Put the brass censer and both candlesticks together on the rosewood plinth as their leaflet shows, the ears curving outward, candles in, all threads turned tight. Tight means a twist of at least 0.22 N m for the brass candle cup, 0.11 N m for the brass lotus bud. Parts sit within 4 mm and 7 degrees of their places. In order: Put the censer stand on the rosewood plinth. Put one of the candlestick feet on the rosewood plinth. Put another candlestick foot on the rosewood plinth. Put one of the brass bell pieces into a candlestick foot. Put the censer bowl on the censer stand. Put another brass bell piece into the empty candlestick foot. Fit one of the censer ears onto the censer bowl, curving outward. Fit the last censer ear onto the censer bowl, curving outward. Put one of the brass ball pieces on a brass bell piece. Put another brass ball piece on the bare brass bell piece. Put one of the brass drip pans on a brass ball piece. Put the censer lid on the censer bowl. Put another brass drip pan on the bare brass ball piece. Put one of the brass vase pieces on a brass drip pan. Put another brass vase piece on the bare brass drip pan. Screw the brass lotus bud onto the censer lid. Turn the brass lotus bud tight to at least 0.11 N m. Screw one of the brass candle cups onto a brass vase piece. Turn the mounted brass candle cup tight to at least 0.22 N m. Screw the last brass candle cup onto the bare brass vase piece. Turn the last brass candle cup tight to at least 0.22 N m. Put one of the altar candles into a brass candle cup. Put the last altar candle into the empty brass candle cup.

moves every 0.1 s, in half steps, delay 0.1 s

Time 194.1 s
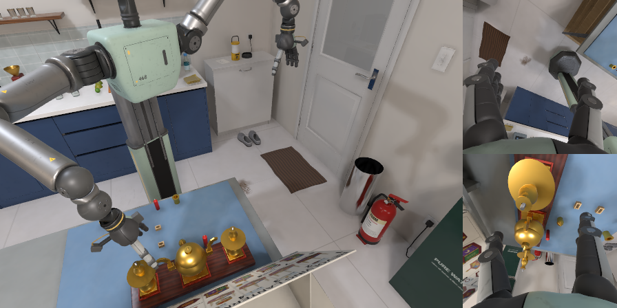C539 R433668353530595505442513580126t500427646i523571649m500571647r477571647e350567379 L562593528500600500432500427126t500576645i523426647m500426647r477426647e506504579

R520488535498474509500t500510500i500493498m500490500r500490500
R526512546497466513500t500509500i500493499m500490500r500490500
R530526547495466513500t500508499i500492499m500489499r500489499e567496488
R528534547494466511500t500506499i500491499m500489499r500489499e566500492
R526534548494464511500t500506499i500490499m500489500r500489500e568504492
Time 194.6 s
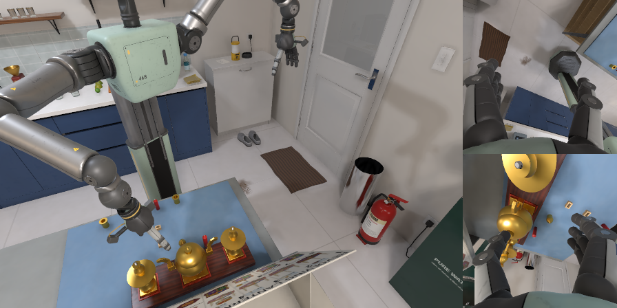C539 R440670364517598508420509560095t500441645i523556647m500553646r477554646e363564377 L562593528500600500432500427126t500576645i523426647m500426647r477426647e506503579

R525534550492464512500t500507500i500489500m500489501r500489501
R527532550492464510500t500508499i500489500m500489500r500489500
R527536550492466510500t500509500i500488500m500488500r500488500
R528544547490466510500t500509500i500488500m500488500r500489500
R526560546492468510500t500510500i500488500m500489500r500489500
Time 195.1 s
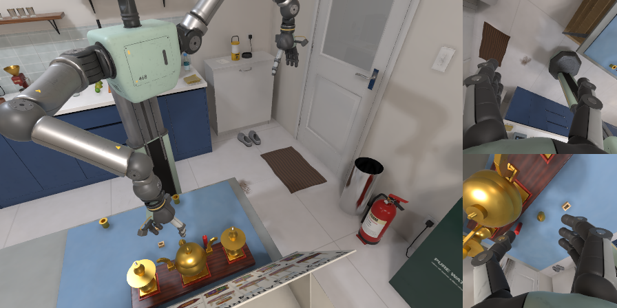C539 R446679376506600505405504532072t500449645i523541646m500538647r477539647e377566377 L562593528500600500432500427126t500576645i523426647m500426647r477426647e506504579

R520578539491472508500t500510500i500494500m500495500r500495500
R512582526493480504500t500510500i500495500m500496500r500495500
R505572513t500510500i500496500
R499550504500498500500t500507500i500499500m500499500r500499500
R496522501i500497500m500497500r500497500
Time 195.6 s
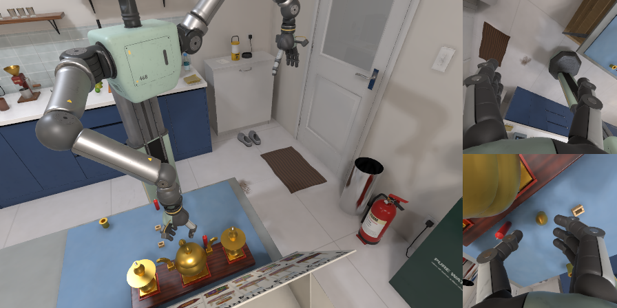C539 R450700383500600501401500514049t500463645i523531647m500530647r477530647e394578381 L562593528500600500432500427126t500576645i523426647m500426647r477426647e506504579

Rt500501500i500499500m500499500r500499500
Rt500503500
Rt500504500i500498500m500499500r500499500
R500508500t500501500i500499500m500501500r500501500
R498526500t500501500m500501500r500500499
